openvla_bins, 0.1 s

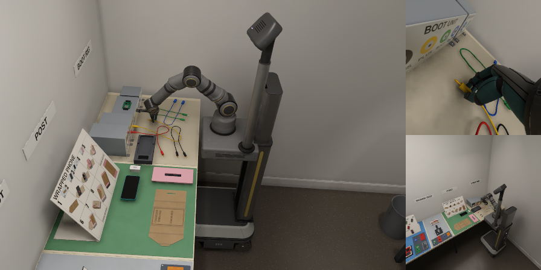R -296 -91 2074, -11 75 65, 19 -63 76, 6, tips 12 28 104, 20 47 105, 5 45 105. Base. Camera 1314, 8 -76 -65

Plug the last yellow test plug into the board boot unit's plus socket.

125 121 125 130 118 126 0 128 128 128 128 128 128 128 128 128 128 128 128
